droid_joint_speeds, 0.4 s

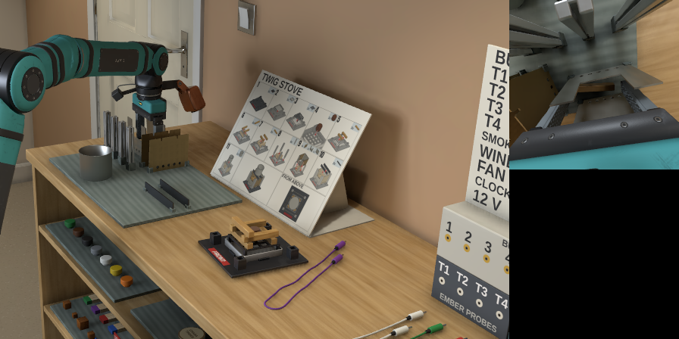R joints -14 19 83 0 78 34, 825 197 48, 0 1 -100, 33 94 0, 94. Base. Camera -669 -1296 795, 74 56 -36, 62 -79 4

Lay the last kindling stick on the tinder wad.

[0.00, 0.01, 0.05, 0.00, -0.06, 0.00, 0.15, 0.000, 0.000, 0.000]
